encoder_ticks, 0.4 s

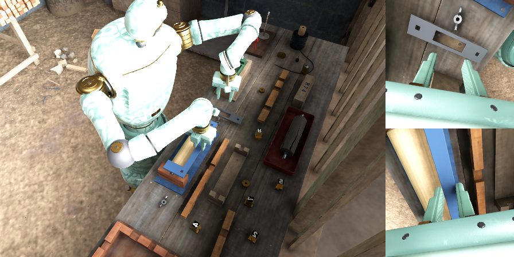R joints 105 23 -80 100 -132 125 -71, 508 -71 915, 0 0 -100, 97 24 0, 21. L joints 122 50 -95 127 -112 109 -23, 423 189 927, -1 0 -100, -90 -43 1, 43. Torso joints 191. Base. Camera 899 -533 1833, -41 44 -80, 74 68 0
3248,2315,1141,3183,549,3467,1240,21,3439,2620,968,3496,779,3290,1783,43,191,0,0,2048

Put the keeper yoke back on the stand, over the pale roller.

3245,2315,1139,3187,548,3464,1244,0,3438,2620,968,3496,779,3290,1783,43,191,0,0,2048
